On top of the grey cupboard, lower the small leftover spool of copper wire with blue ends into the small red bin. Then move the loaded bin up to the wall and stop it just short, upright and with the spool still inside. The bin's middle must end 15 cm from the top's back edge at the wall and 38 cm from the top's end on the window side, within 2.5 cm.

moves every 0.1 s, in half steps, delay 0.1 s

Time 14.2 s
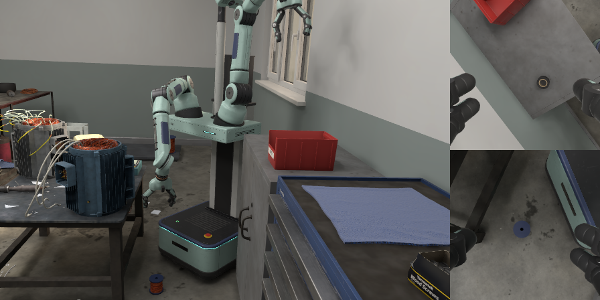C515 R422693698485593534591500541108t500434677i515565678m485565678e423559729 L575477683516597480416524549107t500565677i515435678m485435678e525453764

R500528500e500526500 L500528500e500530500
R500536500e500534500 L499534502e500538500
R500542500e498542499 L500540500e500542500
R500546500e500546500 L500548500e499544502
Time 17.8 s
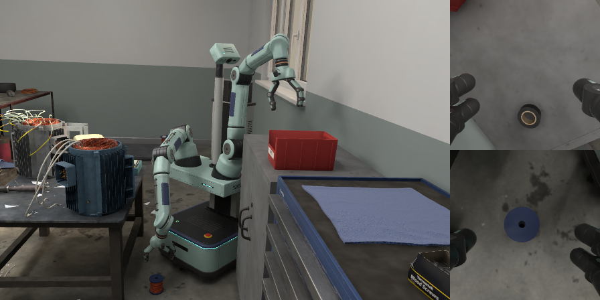C515 R422772698485593534591500541108t500434677i515565678m485565678e423638729 L575556683516597480416524549107t500565677i515435678m485435678e524531765

R500540500e500540500 L499540502e500542500
R500542500e500542500 L499542502e499542502
R500542500e500540500 L500540500e500542500
R500542500e500540500 L500542500e500542500
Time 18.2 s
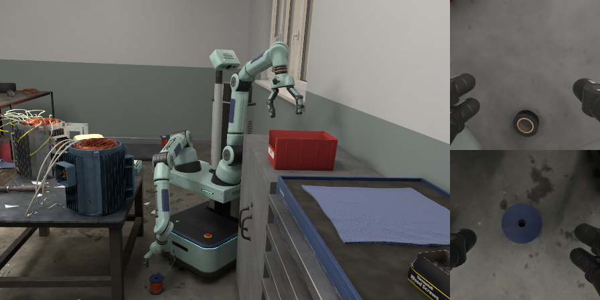C515 R422781698485593534591500541108t500434677i515565678m485565678e424647729 L575565683516597480416524549107t500565677i515435678m485435678e524540765

R500538500e498538499 L500538500e501542498
R500532500e498532499 L500532500e502542496
R500526500e498526499 L500526500e501538494
R500520500e500520500 L500520500e500526496
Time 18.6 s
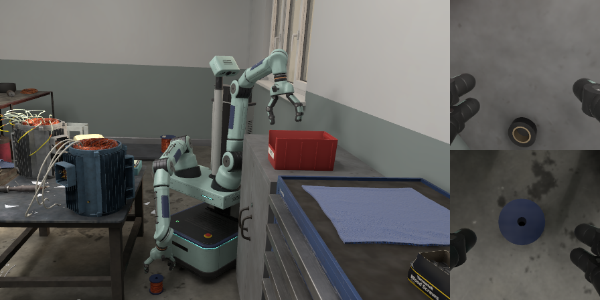C515 R422789698485593534591500541108t500434677i515565678m485565678e423655729 L575573683516597480416524549107t500565677i515435678m485435678e525548764

R500514500 L500514500e500514500
Le499506502
hold
hold
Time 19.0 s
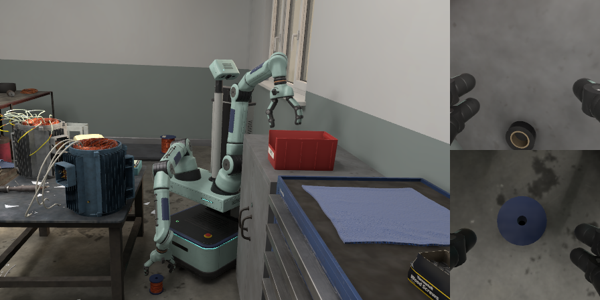C515 R422792698485593534591500541108t500434677i515565678m485565678e423658729 L575576683516597480416524549107t500565677i515435678m485435678e525552764

R493526505t500501500i500499500m500499500
R486552513t500505500i500496500m500496500
R483572520t500508500i500492500m500492500
R483574523t500511500i500490500m500490500
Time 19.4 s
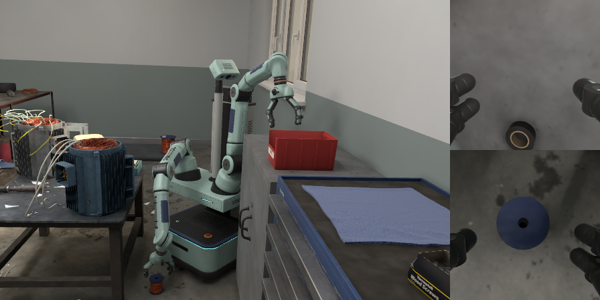C515 R421797700485593535591500541106t500435677i515564678m485564678e423662729 L575576683516597480416524549107t500565677i515435678m485435678e525552764

R488568523t500509500i500489500m500489500
R492552519t500506500i500488500m500488500
R493536512497500501500t500504500i500488500m500488500
R495522509t500505500i500488500m500488500
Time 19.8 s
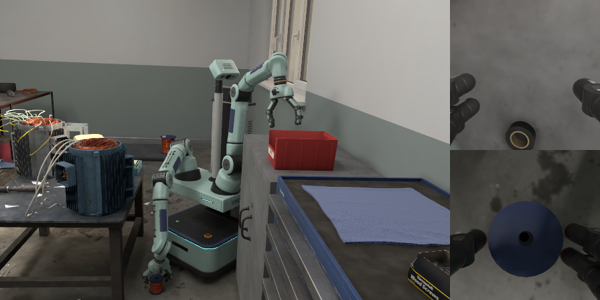C515 R418811704485592535591500541083t500446677i515551678m485551678e422674731 L575576683516597480416524549107t500565677i515435678m485435678e525552764

R498512504t500507500i500488500m500488500
Rt500509500i500488500m500488500
Rt500510500i500495500m500499500
Rt500511500i500501500m500501500
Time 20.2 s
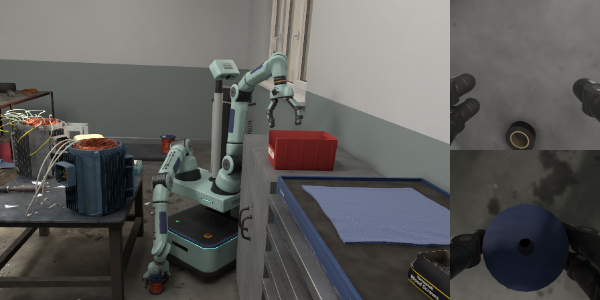C515 R417814705485593534591500541063t500453677i515538678m485539678e422676732 L575576683516597480416524549107t500565677i515435678m485435678e525552764

Rt500505499i500495499m500494499
Rt500516496i500483496m500482496
Rt500527491i500472492m500471492
Rt500532490i500471491m500471491
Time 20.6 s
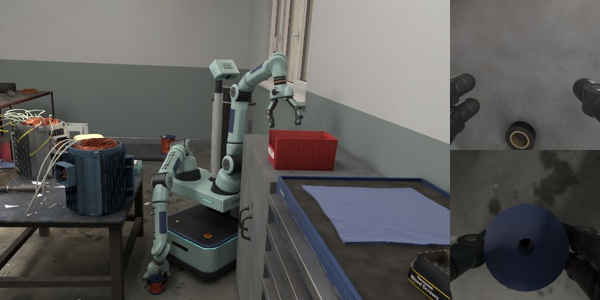C515 R417814705485593534591500541058t500457677i515538678m485539678e422676732 L575576683516597480416524549107t500565677i515435678m485435678e525552764

Rt500532490i500471491m500470491
Rm500470492
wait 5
R501496498
hold
hold
hold
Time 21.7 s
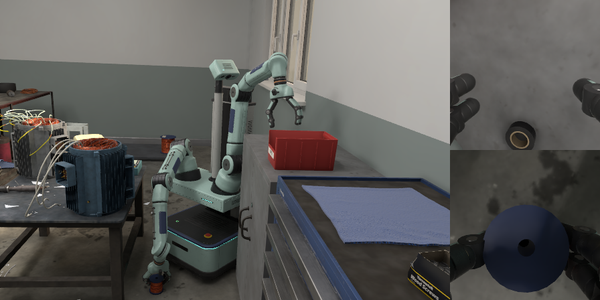C515 R417814705485593534591500541056t500459676i515537678m485538678e422676732 L575576683516597480416524549107t500565677i515435678m485435678e525552764

R499496497
R499492497e500492500 L500494500e499494502
R498484499e500484500 L500486500e499486502
R500476500e501476498 L499480502e499480502
R501470498e501470498 L501476503e499474502
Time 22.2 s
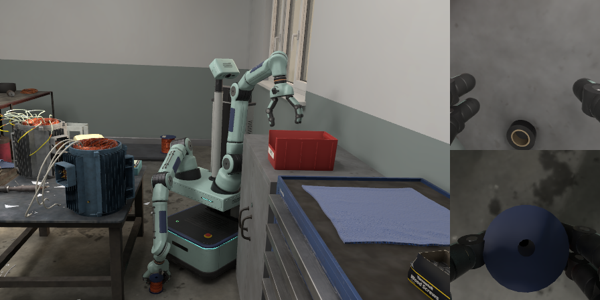C515 R417812705485593534591500541056t500459676i515537678m485538678e422675732 L575574682516597480416524549107t500565677i515435678m485435678e525551764

R501458498e501460498 L502468501e500468500
R501452498e499452497 L500460500e500460500
R501448498e499450497 L500456500e500458500
R500446500e499446497 L500450500e502458496
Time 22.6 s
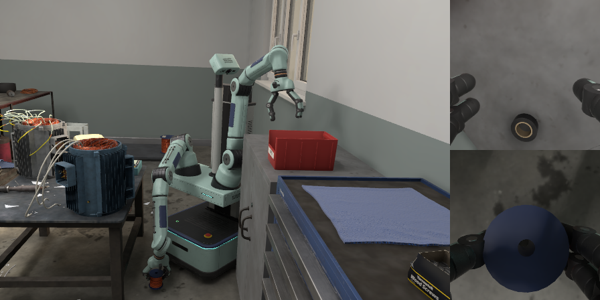C515 R417804705484593534591500541056t500459676i515537678m485538678e422668731 L575567683516597480416524549107t500565677i515435678m485435678e525544763

R500444500e499442497 L502448501e503458495
R500450500e498450499 L500452500e501458498
R501452498e500454500 L499456502e500458500
R501454498e500456500 L499458502e499458502
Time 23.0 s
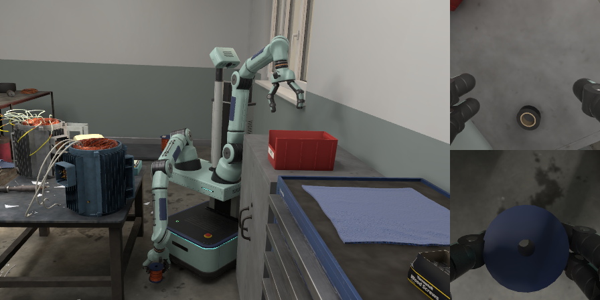C515 R417794705484593534591500541056t500459676i515537678m485538678e421657731 L575556683516597480416524549107t500565677i515435678m485435678e525535763

R501454498e500454500 L502458501e499458502
R500454500e500454500 L500458500e500458500
R500452500e498452499 L500458500e500458500
R501454498e500454500 L500458500e499458502
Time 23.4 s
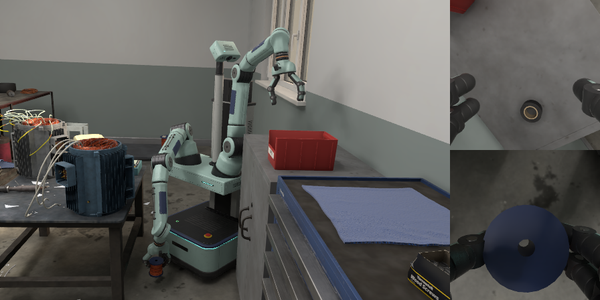C515 R417785705484593534591500541056t500459676i515537678m485538678e421648731 L575547683516597480416524549107t500565677i515435678m485435678e525526763

R499452497e500454500 L500458500e499458502
R500454500e500454500 L499458502e499458502
R500454500e500456500 L499460502e499458502
R500454500e500454500 L502456501e500458500
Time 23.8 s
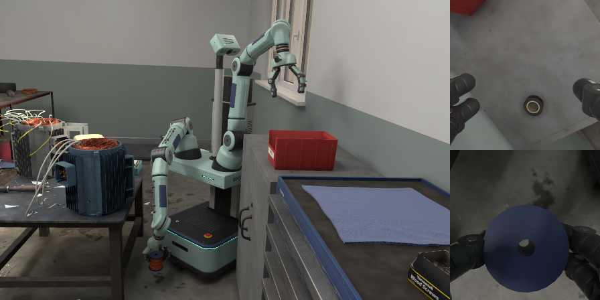C515 R417776705484593534591500541056t500459676i515537678m485538678e421639731 L574538683516597480416524549107t500565677i515435678m485435678e525517763

R501452498e500454500 L502456501e502458501
R501454498e500454500 L502458501e501458503
R501452498e501452498 L499456502e500458500
R500452500e501452498 L500456500e498458499
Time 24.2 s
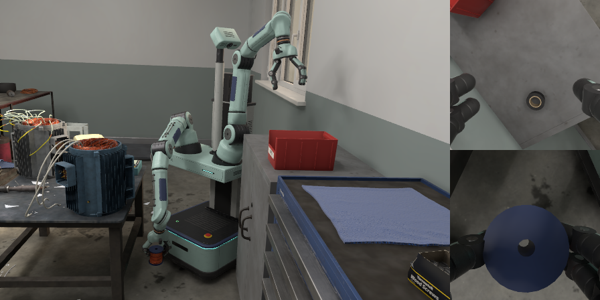C515 R417767705484593534591500541056t500459676i515537678m485538678e421630731 L575529683516597480416524549107t500565677i515435678m485435678e525508763

R500452500e500452500 L500458500e500458500
R500454500e498456499 L500460500e499458502
R500456500e500456500 L499460502e499458502
R501456498e500456500 L499460502e499458502
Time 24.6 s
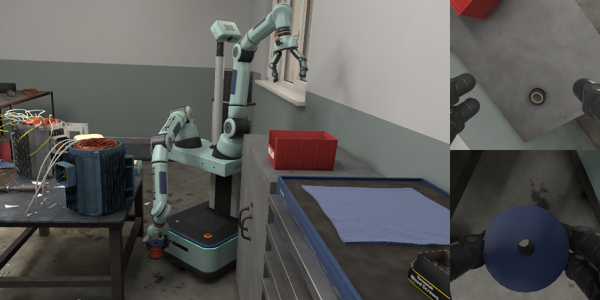C515 R417758705484593534591500541056t500459676i515537678m485538678e421621731 L575520683516597480416524549107t500565677i515435678m485435678e525499763

R501452498e500454500 L502456501e500458500
R501452498e500454500 L502456501e500456500
R500452500e500452500 L500456500e500456500
R500450500e498450499 L500456500e500456500
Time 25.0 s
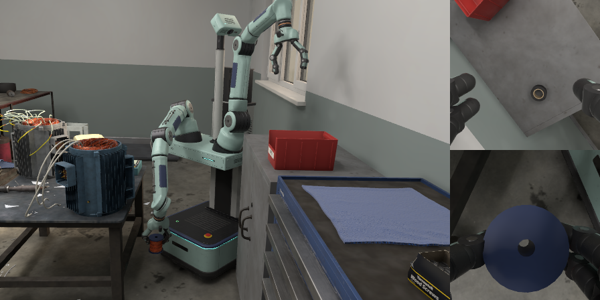C515 R417749705484593534591500541056t500459676i515537678m485538678e421612731 L575511683516597480416524549107t500565677i515435678m485435678e525490763

R500450500e498450499 L500454500e500456500
R501450498e501452498 L501454503e500456500
R501452498e501454498 L499456502e500458500
R499454497e500454500 L500458500e500458500
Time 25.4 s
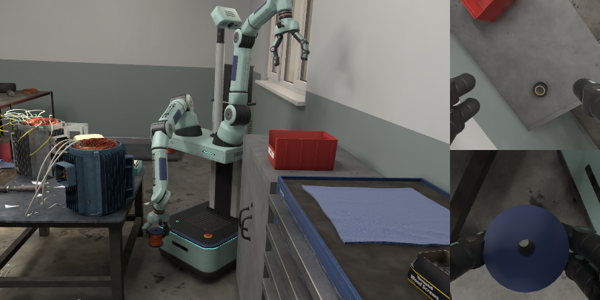C515 R417739705484593534591500541056t500459676i515537678m485538678e421603731 L575502683516597480416524549107t500565677i515435678m485435678e525481763

R500454500e500456500 L500460500e499458502
R500454500e500454500 L502458501e499458502
R500454500e500454500 L501456503e500458500
R500454500e500454500 L499458502e500458500
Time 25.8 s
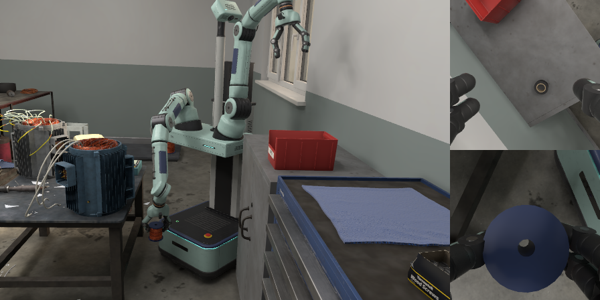C515 R417731705484593534591500541056t500459676i515537678m485538678e421594731 L575493683516597480416524549107t500565677i515435678m485435678e525472763

R501454498e500454500 L500460500e499458502
R501452498e500454500 L500458500e500458500
R500452500e500454500 L502456501e500458500
R500456500e500456500 L502460501e499458502
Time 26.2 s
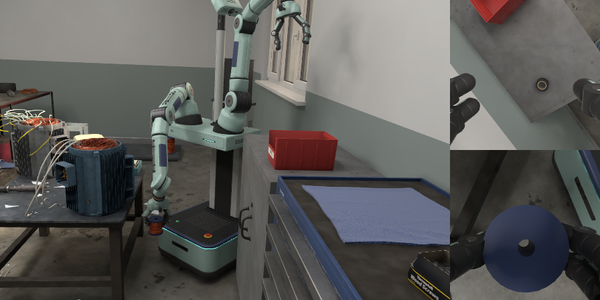C515 R417722705484593534591500541056t500459676i515537678m485538678e421585731 L575484683516597480416524549107t500565677i515435678m485435678e525463763

R500462500e502462501 L499466502e497458505
R500468500e502470501 L499472502e496462507
R500474500e500476500 L500478500e498472504
R501482498 L502486501e500484500
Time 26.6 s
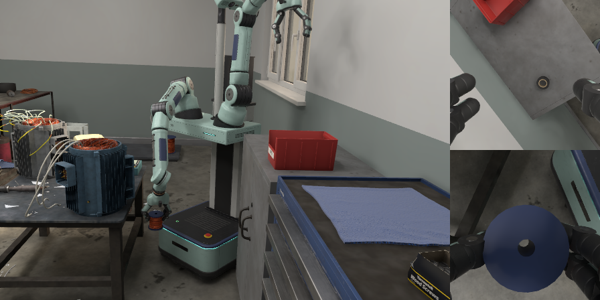C515 R417715705485593534591500541056t500459676i515537678m485538678e422578731 L575477683516597480416524549107t500565677i515435678m485435678e525454764

R501488498 L500492500
hold
hold
hold
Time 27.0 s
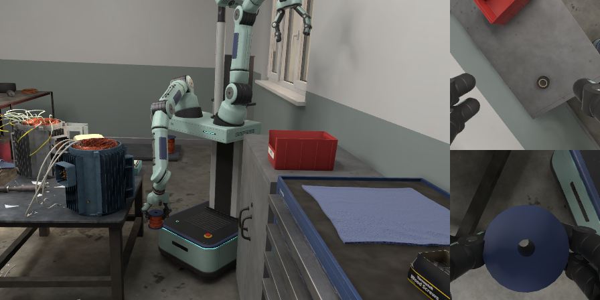C515 R417714705485593534591500541056t500459676i515537678m485538678e422576732 L574476682516597480416524549107t500565677i515435678m485435678e525452764

R505476496t500531491i500470491m500469490
R510454494
R516426490
R522408489
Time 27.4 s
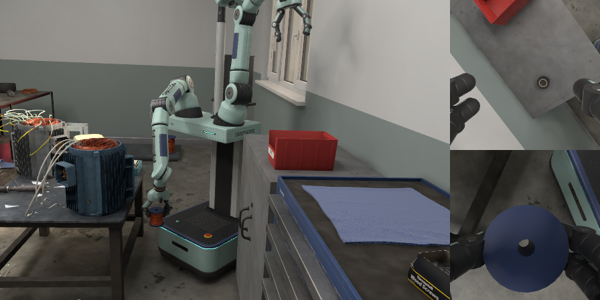C515 R419708704484593534591500541056t500459676i515536678m485538678e422572731 L574476682516597480416524549107t500565677i515435678m485435678e525452764

R526392484
R528386485
R528382485
R527384487
